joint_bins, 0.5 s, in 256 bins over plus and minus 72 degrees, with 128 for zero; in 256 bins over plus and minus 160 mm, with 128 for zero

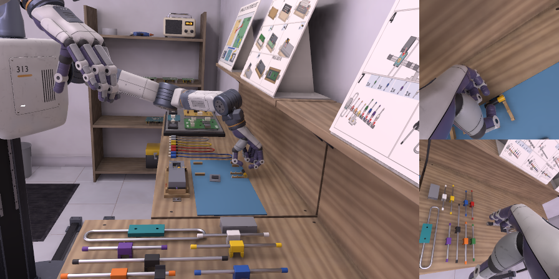R joints 99 55 -62 106 -104 98 -134, 542 -265 1115, 0 0 -100, 100 0 0, 96, tips 15 -12 123, 21 106 124, 4 106 125, -13 107 122, -28 104 102. L joints 65 38 -60 73 50 -77 60, 691 278 809, -12 -22 -97, -87 -45 21, 9, tips 17 -30 106, 18 -64 108, 6 -44 73, -10 -41 65, -22 -39 59. Torso joints 594. Base. Camera 960 -731 1210, -35 89 -28, 92 38 5

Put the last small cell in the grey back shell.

128 128 128 128 128 128 128 255 128 128 128 128 128 128 128 128 128 128 128 128 128 128 128 124 131 124 137 115 134 140 23 128 128 128 128 128 128 128 128 129 128 129 129 128 128 128 128 128 128 128
